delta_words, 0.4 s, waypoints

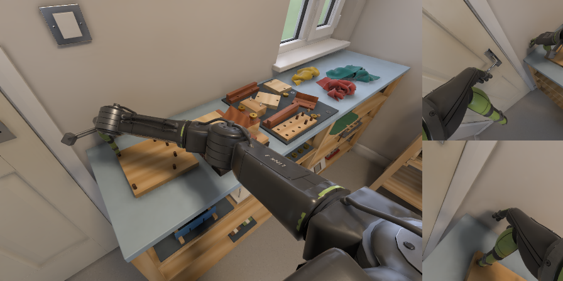R -354 453 490, -16 97 20, -61 -26 75, 96, tips 14 -14 122, 24 106 124, 7 106 125, -10 40 66, -21 39 59. L -498 194 181, 0 100 0, 45 0 -89, 96, tips 15 12 123, 21 -106 124, 4 -106 125, -13 -107 122, -28 -104 102. Base. Camera 513, 0 68 73, 100 0 0

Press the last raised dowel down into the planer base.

R right 3 down 6 away 2 tipaway 2 tipleft 1 close 8t504506502m500500500r500500500l500500500 L left 2 down 1 away 3 tipaway 0 B500500500
